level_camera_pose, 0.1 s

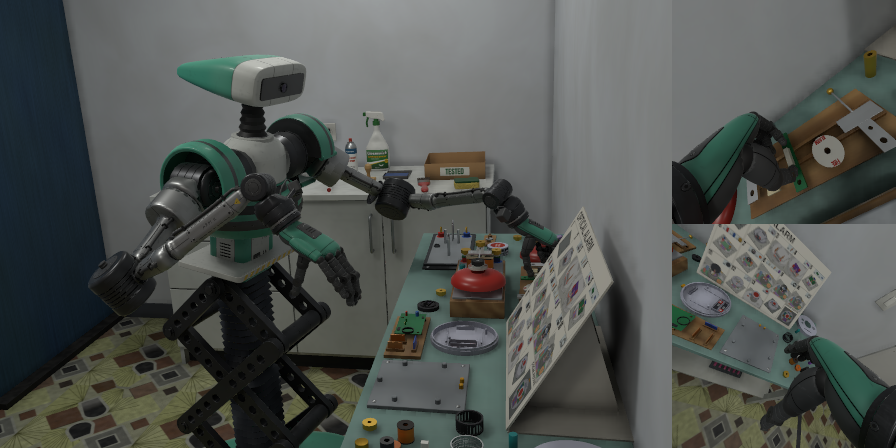R -51 455 1149, 0 100 -1, 92 0 -39, 96, tips 15 -12 123, 21 106 124, 4 106 125, -13 107 122, -28 104 102. L 464 613 1590, 1 100 -1, -96 1 27, 22, tips 15 -21 125, 16 -72 125, 6 -44 74, -10 -40 66, -21 -39 59. Base. Camera 648, -2 28 96, 100 7 0
R487614537500600499592500461096t500500500i500500500m500500500r500500500l500500500 L616653647501600499404501527022t500500500i500500500m500500500r500500500l500500500 B500500500

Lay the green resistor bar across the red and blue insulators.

L616654648501600499404501527013t500491500i499507500r500500499
